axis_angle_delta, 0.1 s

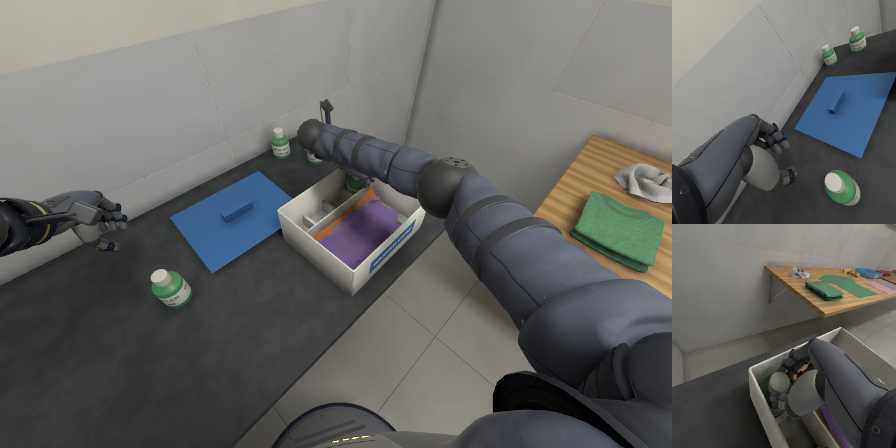R 700 -244 101, 38 -16 -91, -35 -94 2, 25, tips 15 23 124, 21 64 126, 4 62 125, -13 57 122, -28 59 109. L 523 287 211, 14 -1 -99, -99 6 -14, 28, tips 15 -25 124, 21 -68 125, 4 -68 126, -12 -69 122, -28 -71 109. Base. Head -15 50. Camera 125 -20 606, 62 -17 -77, -26 -97 0

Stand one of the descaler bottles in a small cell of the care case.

right position: 0.0 0.0 0.0; gripper: 2.6; thumb: 0.1 -0.1 0.0; index: -0.1 0.2 0.0; middle: 0.0 0.2 0.0; ring: 0.0 0.2 0.0; little: 0.0 0.2 0.0
left position: 0.0 0.0 0.0; gripper: 2.9; thumb: 0.0 0.1 0.1; index: 0.0 0.0 0.0; ring: 0.0 0.0 0.0; little: 0.0 0.0 0.0
base: 0.0 0.0 0.0
